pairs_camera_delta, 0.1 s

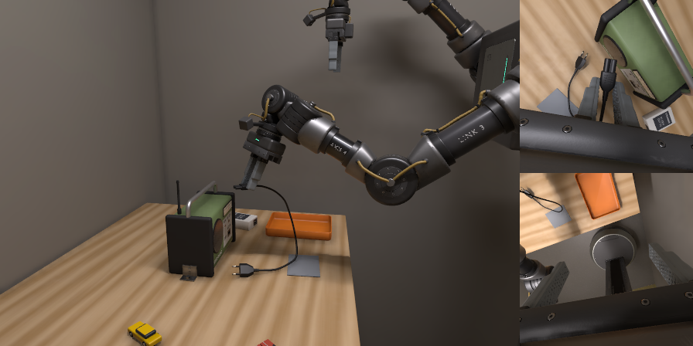R 213 -302 1010, 0 97 23, 30 -22 93, 110. L -27 25 871, -38 92 11, -49 -29 82, 19. Camera 444, 0 -97 -23

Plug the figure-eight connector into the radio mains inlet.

R: position x=+0 y=+0 z=+0 | L: position x=+2 y=+3 z=+27 rotation rx=-1.7 ry=+10.7 rz=+0.6 grip=-19
